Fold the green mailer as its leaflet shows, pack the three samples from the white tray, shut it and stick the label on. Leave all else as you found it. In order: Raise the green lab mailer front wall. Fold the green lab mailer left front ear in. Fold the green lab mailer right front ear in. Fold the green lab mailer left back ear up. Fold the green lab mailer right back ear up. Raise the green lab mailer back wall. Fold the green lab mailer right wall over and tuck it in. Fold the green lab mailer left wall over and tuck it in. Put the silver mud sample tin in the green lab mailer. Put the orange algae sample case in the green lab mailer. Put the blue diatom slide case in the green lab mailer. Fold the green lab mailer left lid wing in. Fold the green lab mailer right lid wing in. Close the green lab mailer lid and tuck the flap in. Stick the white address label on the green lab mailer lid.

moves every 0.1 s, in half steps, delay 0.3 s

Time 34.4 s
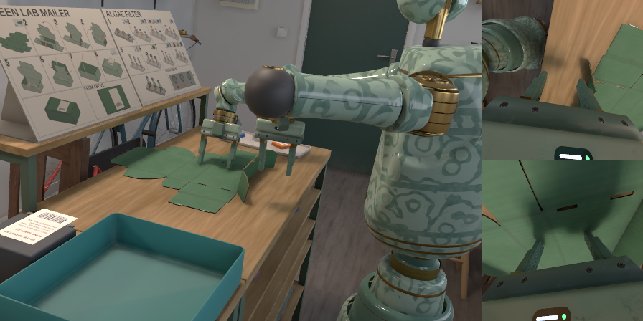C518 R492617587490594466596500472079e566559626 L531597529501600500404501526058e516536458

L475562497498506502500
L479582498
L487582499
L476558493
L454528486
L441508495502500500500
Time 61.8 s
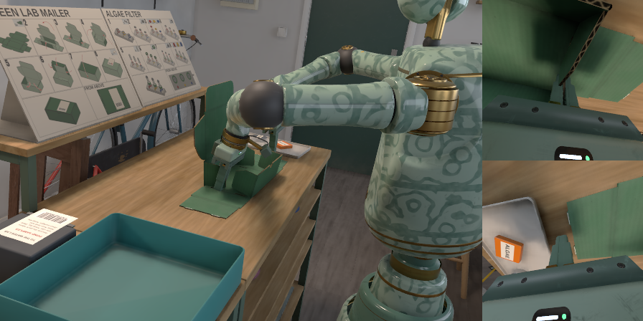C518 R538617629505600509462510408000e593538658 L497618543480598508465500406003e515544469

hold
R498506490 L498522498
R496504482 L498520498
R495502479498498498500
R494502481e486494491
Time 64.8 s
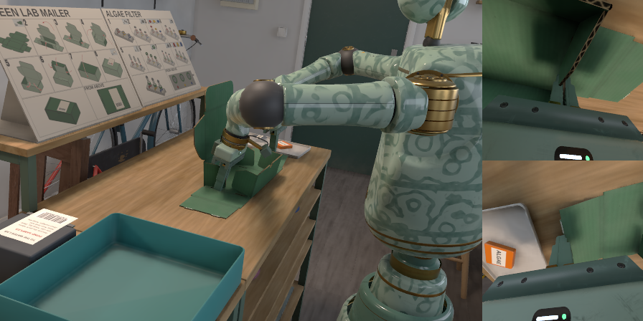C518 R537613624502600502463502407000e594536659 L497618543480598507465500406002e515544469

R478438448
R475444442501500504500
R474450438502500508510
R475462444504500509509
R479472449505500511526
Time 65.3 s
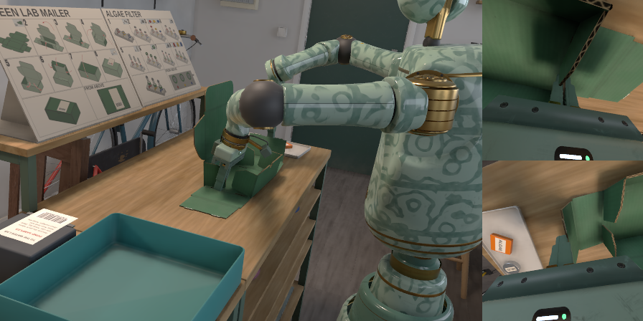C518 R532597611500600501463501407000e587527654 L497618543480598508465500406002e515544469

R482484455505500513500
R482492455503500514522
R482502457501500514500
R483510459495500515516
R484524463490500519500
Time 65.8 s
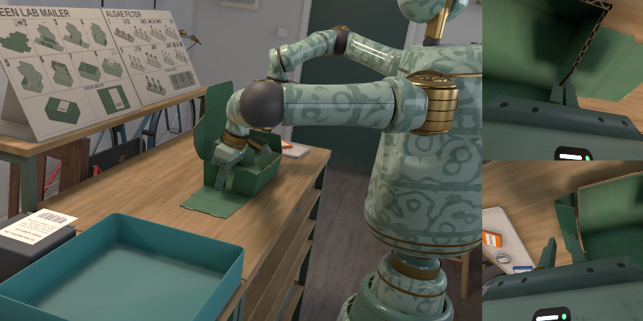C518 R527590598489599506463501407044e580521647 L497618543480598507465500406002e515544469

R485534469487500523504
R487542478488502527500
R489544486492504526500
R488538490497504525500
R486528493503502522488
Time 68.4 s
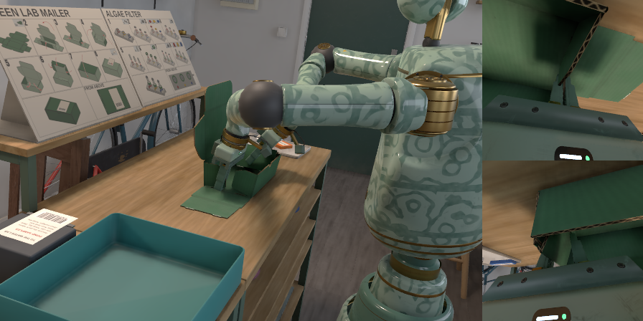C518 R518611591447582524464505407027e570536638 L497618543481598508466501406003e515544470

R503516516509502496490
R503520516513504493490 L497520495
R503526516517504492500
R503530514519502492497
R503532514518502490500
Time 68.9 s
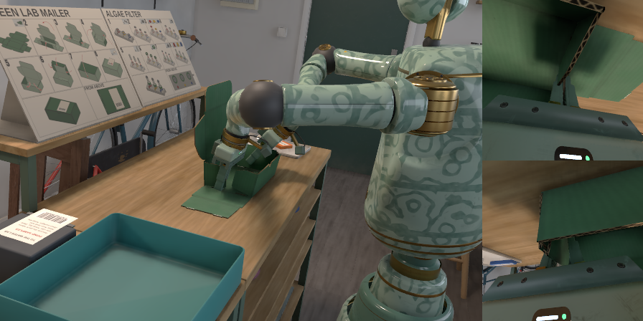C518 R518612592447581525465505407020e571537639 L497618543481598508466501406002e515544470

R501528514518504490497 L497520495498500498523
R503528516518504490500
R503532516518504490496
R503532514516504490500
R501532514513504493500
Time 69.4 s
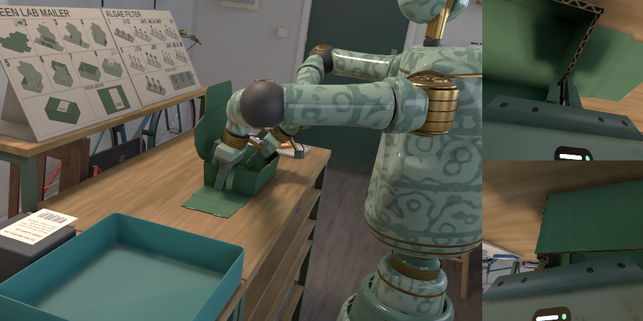C518 R518614593450579534465518408024e567537634 L497618544481598508465500406023e515544470

hold
hold
R500530510507504496500
hold
hold
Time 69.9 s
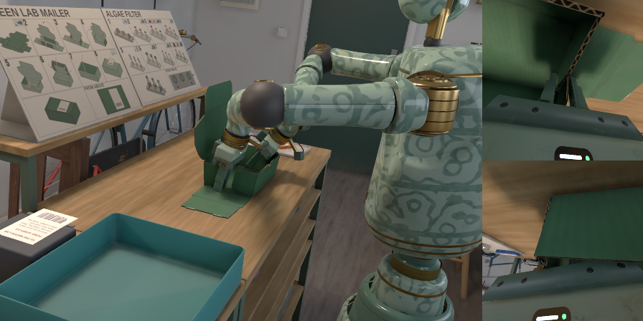C518 R519614594452579538466524409025e566537632 L497618544481598508466501406024e515544470

R498520509497502503490
R497510507487502507500
R498500509484500510500
R495492507486498511490
R496492509492498508491
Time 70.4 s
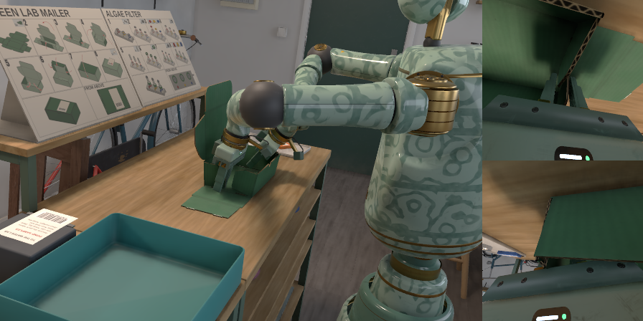C518 R519614594454581536464520409021e567537633 L497618544481598508466501406024e515544470

R496494509499500504500
L494520493498500500500
R500500508
R500510508508500500497
R500518508512500497503
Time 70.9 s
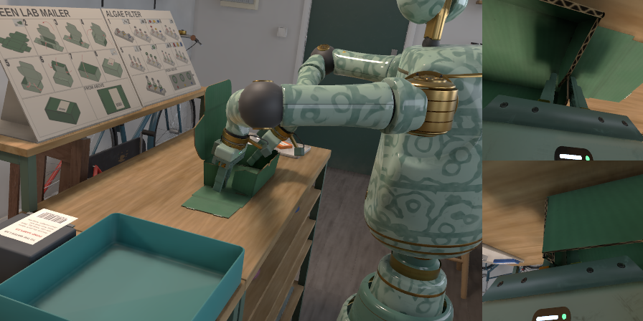C518 R519613593450582528464510407013e570537638 L497618544481598508466501406024e515544470

R500518508514502497500
R500518508515502495500
R500522510517502494500
R501526512517502494500
R500528510513504495500
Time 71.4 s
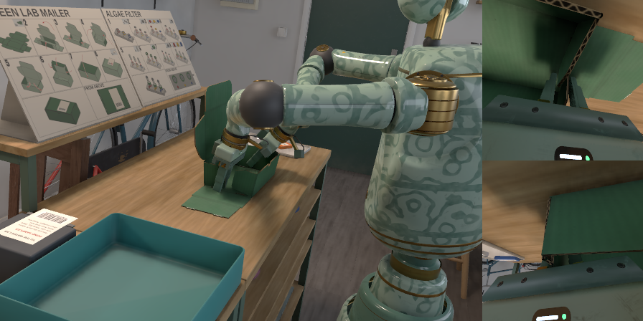C518 R519614594451581533465516408018e569537636 L497618544481598508466501406024e515544470

R500528510512504497500
R500528510
R500528510508504498507
hold
hold
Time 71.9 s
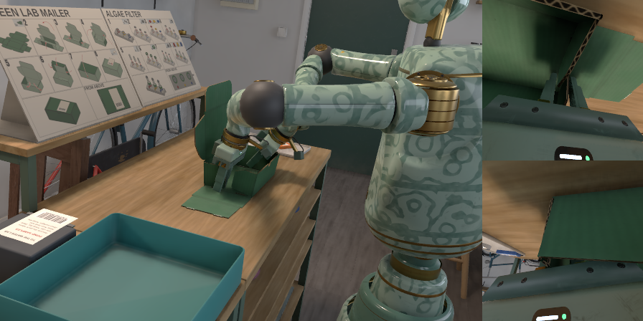C518 R519614594453579538466524409021e566537633 L497618544481598508466501406024e515544470

hold
hold
hold
R500528508508504500500
R500530508510504498510
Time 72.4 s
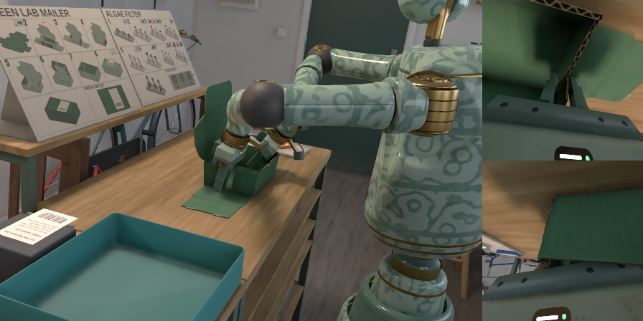C518 R519614594453580539467525409022e566537632 L497618544481598508466501406024e515544470

R500530508510504498500
R497532507510504500500
hold
hold
R497528505507504503490
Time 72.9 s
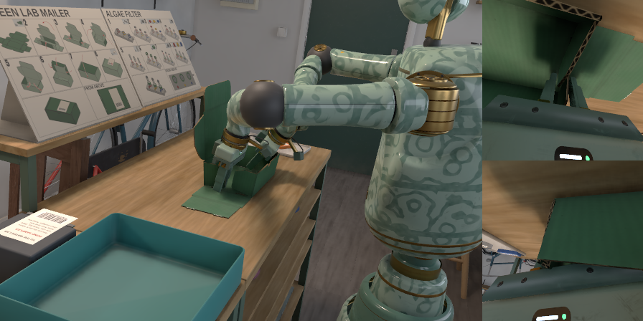C518 R519615595455580541467528410033e565537631 L497618544480598508466501406024e515544470

hold
hold
hold
R495528507507504505497
hold
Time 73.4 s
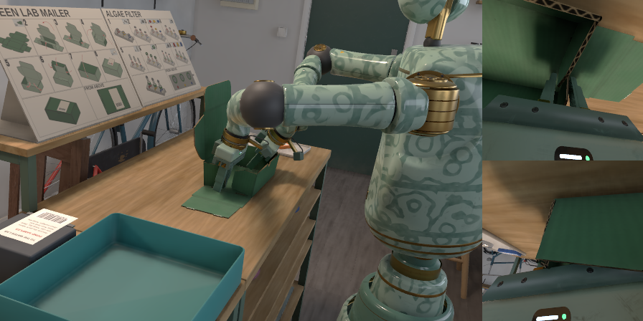C518 R519615594456580541467528410026e565537631 L497618544480598508466501406024e515544470

hold
R495518505496504509500e503508505
R495506503487504513490e513502522
R495496503481502515500
R495486505483500514490
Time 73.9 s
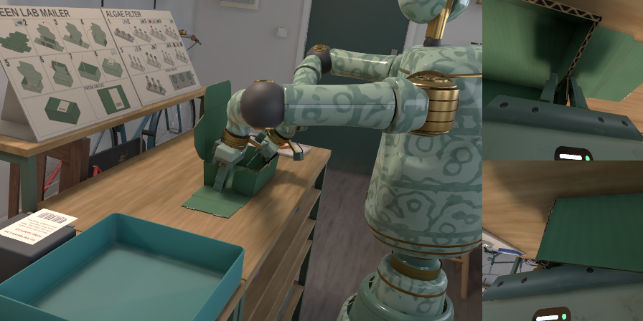C518 R519615594456580540466526410025e565537631 L497618544481598508466501406024e515544470

R495488505490500510500
R497496507499500506492
R497508507507500503495
R500518508512502499504
R500518510516502497500
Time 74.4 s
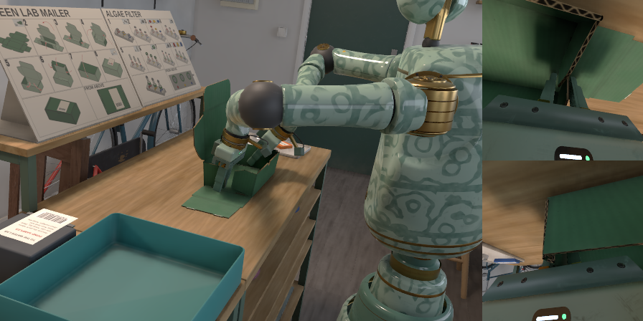C518 R519613594450582528464511407013e569536637 L497618544481598508466501406024e515544470

R500518508515502495500
R500522508517502494500
R500524510517502494500
R500526510513502495500
R500528510512504497500
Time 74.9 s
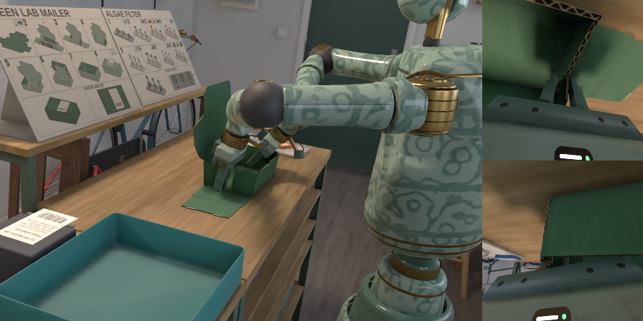C518 R519614594452580535465520408020e567537634 L497618544481598508466501406024e515544470

R500528510510504498500
R500526510508504498507
hold
hold
R500526508
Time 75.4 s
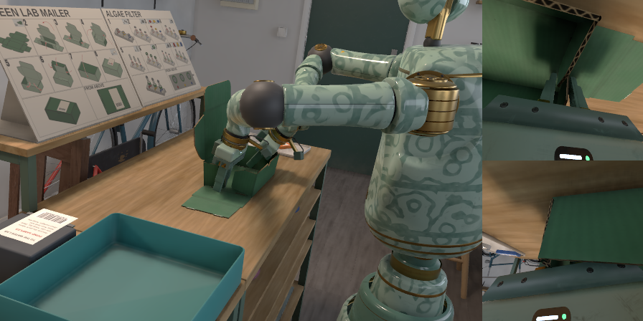C518 R519614594453579538467524409022e566536632 L497618544481598508466501406024e515544470

hold
hold
R500528508508504498500
R500528508510504498510
R499530506510504498500
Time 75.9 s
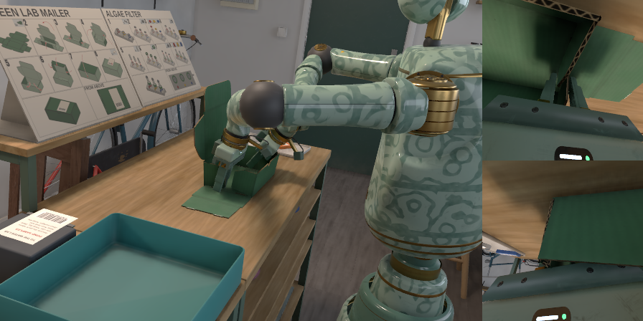C518 R519615594453579539467525409022e566536632 L497618544481598508466501406024e515544470

R499530506510504498500
R497530505508504500500
hold
R497528505507504503491
hold
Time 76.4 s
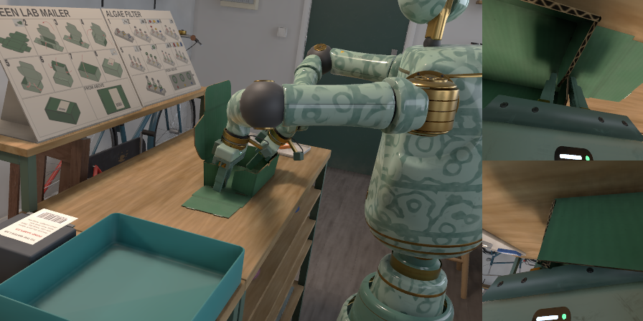C518 R519615595455580541467528410033e565536631 L497618544480598508466501406024e515544470

hold
R497528507505504503495
hold
hold
R497528505 L497506495
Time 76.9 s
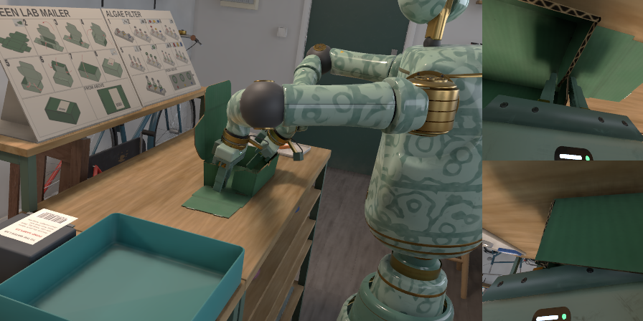C518 R519615595456580542467528410026e565536630 L497618544480598508466501406024e515544470

L497496497500500498500
L497494497
L498494500500500500497
hold
hold
hold
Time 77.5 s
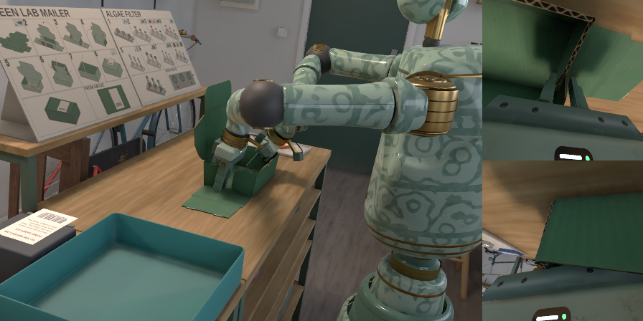C518 R519615595456579542466529410026e565536630 L497617543481598508466501406025e515544469

L496504501500500500488
hold
hold
hold
L498502500500500498490
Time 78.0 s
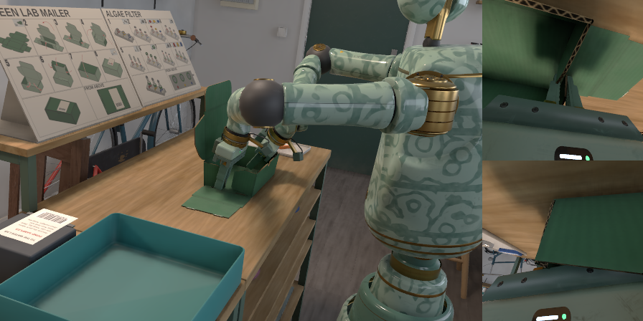C518 R519615595456579542466529410026e565536630 L497616543481598508466501406010e515544469

hold
hold
hold
L498504498
L498510498
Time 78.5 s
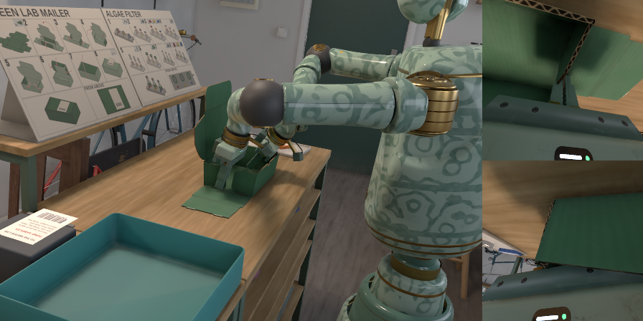C518 R519615595456579542466529410026e565536630 L497617543481598508466501406002e515544469

L498516498
L500524498
L500526498
hold
hold
hold
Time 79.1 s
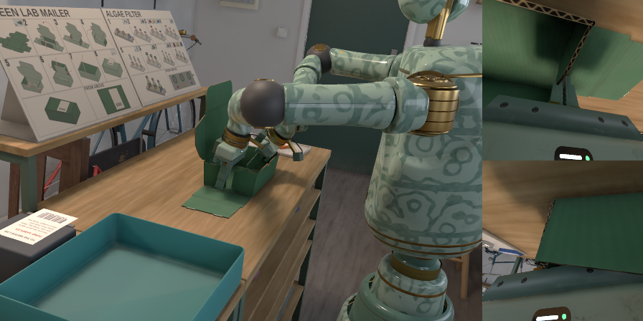C518 R519615595456579542466529410026e565536630 L497617543479597508466501406003e515544469

hold
R496522501495500507500 L496506499
R495516497484500512490 L496496499499498496523
R495510495477498515500
R495504495475496516500 L498488500
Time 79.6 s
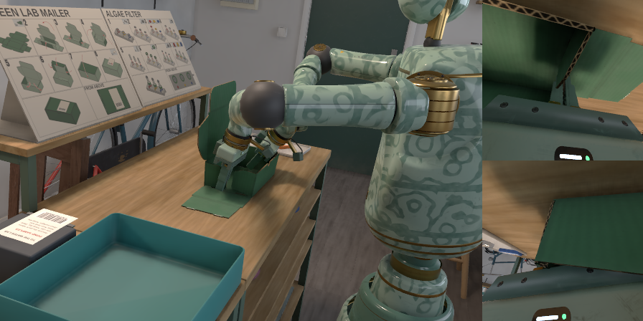C518 R519615595456580542466528410026e565537631 L498618543479598508466501406003e515544469

R495500497477496515490 L504458499
R497496495478496513500 L505422497
R497496497486498509500 L507406494
R500498498495500505494 L507414486500500498500
R500498500501500504495 L498450455494500491500
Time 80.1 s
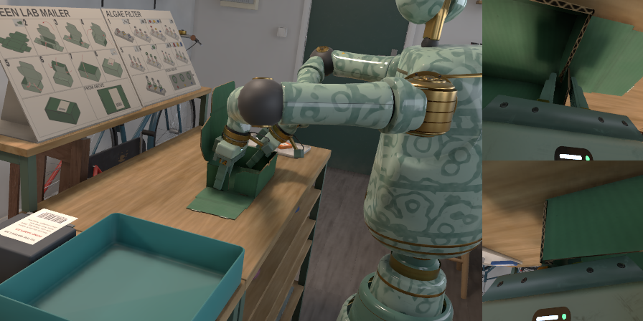C518 R518615593448582524466505406012e572539641 L498611543481598508466501406026e515539468

L491488424490500484496
L485510405488500482500
R500500498 L484518401486500483490
R500500498498500500504 L483526403486500485500
L479534406489500486495
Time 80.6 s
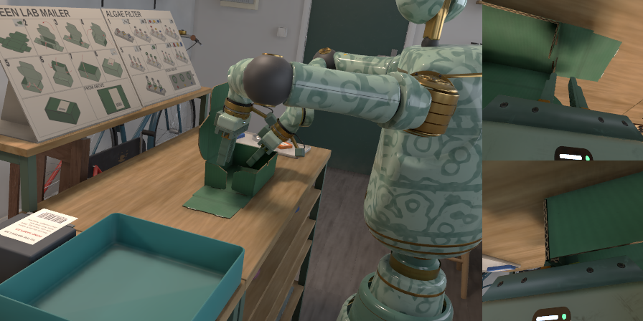C518 R518614593445581520466501406009e573540642 L498597534486599505466500406022e516531460

L477542415490500494500
L480552427492500500495
L485554452
L493548479
L498534492
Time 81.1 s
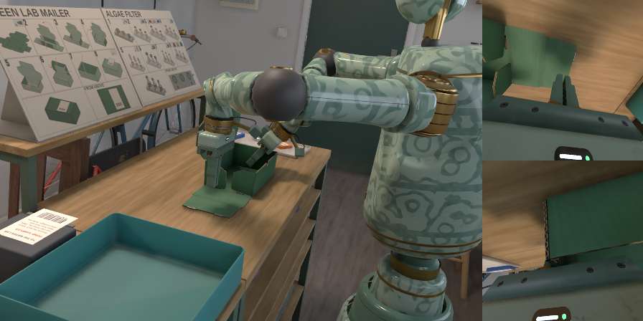C518 R518614593445581520466500406009e573540642 L493604509498600495466495406003e520535446

L502518498
hold
hold
hold
L500500500
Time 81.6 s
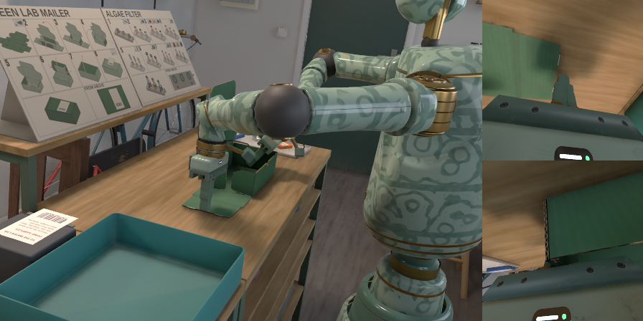C518 R518614593445581520466500406009e573540642 L490615502498600493466492406000e522541443

hold
R504500499
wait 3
L500506498
L500514498
L499518496
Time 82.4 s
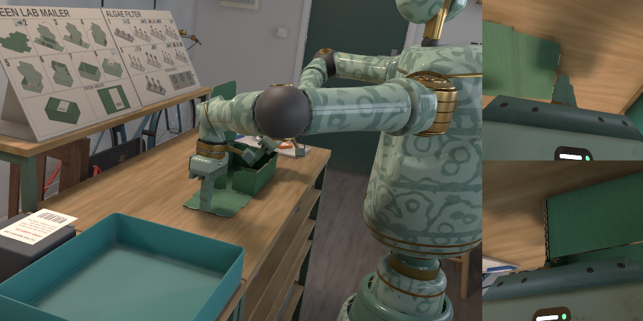C518 R518614593446582520466500406009e573540642 L490615502498600493466492406000e522541443

L499518496502498500500
hold
L502504498
hold
hold
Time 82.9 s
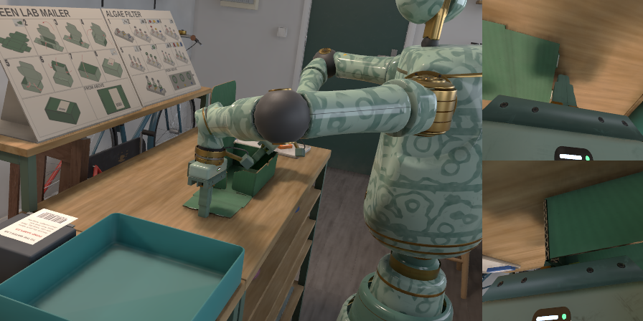C518 R518614593446582520466500406009e573540642 L490619502498600494467493406000e522542443

R500504500 L505502505
R500508500e497500497 L509502512
L510502516
R502508500 L505502513
L502502510
hold
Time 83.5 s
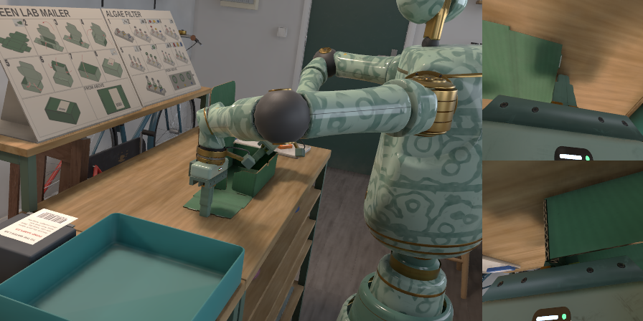C518 R518615593446582520466500406009e573539642 L491619503498600494467493406000e522543443

L502494508
L502484508
L505472511
L505464515
L508464519
L509466523
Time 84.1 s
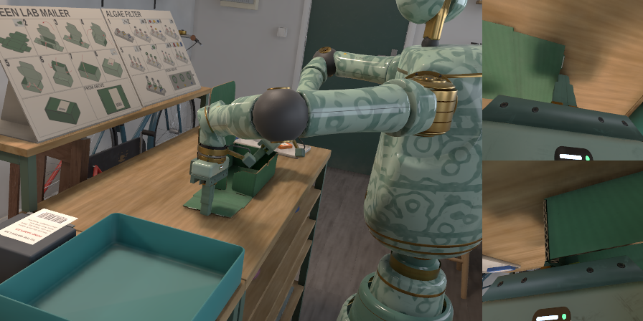C518 R518615593446582520466500406009e573539642 L491617504498600493467492406000e521541444

L510470525
L510474526
L509482523
L505492511
L494502483505502497500
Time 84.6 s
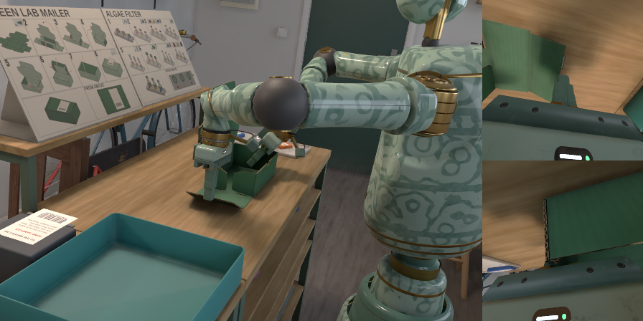C518 R518615593446582520466500406009e573539642 L492609507498600493467492406000e521537446

L486512456509502496500
L486532456511500495500e521516456
L492550473512500497500
L497550495508500498500
L503542503
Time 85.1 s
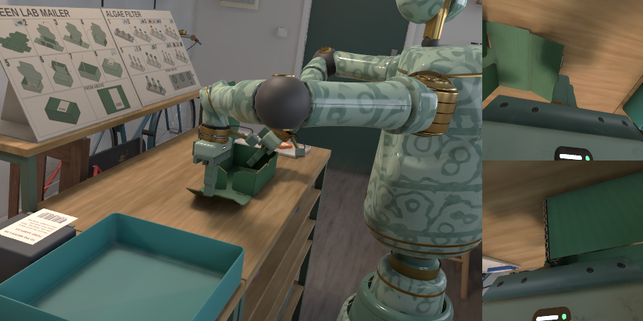C518 R518615593446582520466500406009e573539642 L491608503499600497466497406000e523538440

L505522515
L510502525
L508476529
L510456528
L512442536
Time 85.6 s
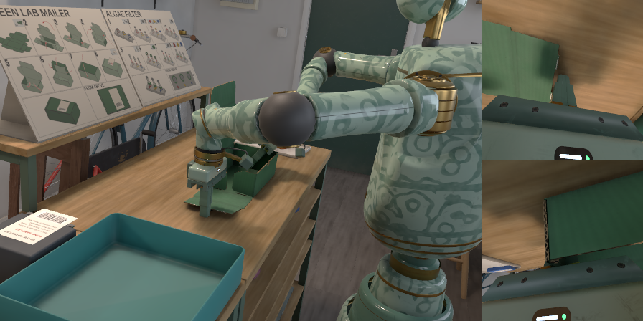C518 R518615593446582520466500406009e573539642 L491619502501600501466501406000e523543440

L515438542
R500508498 L517438548
L518436553
L519440559503500503500
L520448563504500507510
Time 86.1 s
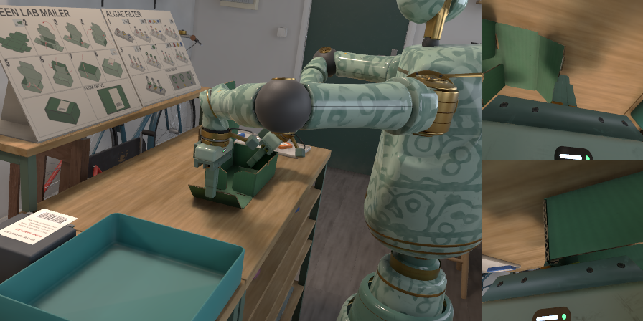C518 R518615593446581520466500406009e573539642 L493607510500600501466501406000e521537444

L519460557504500509509
L518472551505500511526
L516482546505500513500
L516492546507500513528
L514500544509500512500
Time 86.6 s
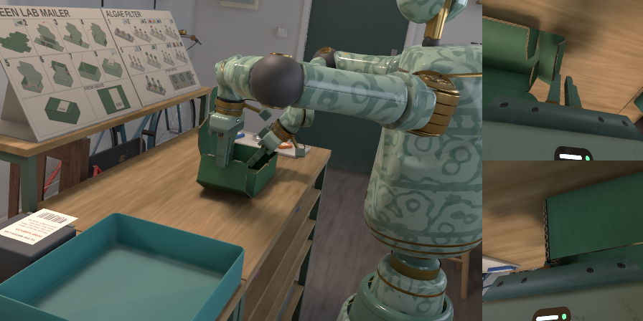C518 R518615593446581520466500406009e573539641 L499592526495600503466501406008e518528455

L513510542512500510517
L513522538521498510500
L511534532526498508503
L507542523527498510500
L504544518526498515500
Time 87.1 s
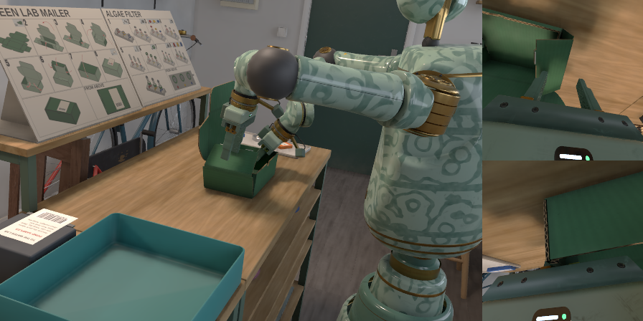C518 R518615593446581520466500406009e573539642 L502592538484598512466506406060e517530459

L499536515520496518500
L495524513512496518489
L494516510505498513500
L497510505502500508500
hold
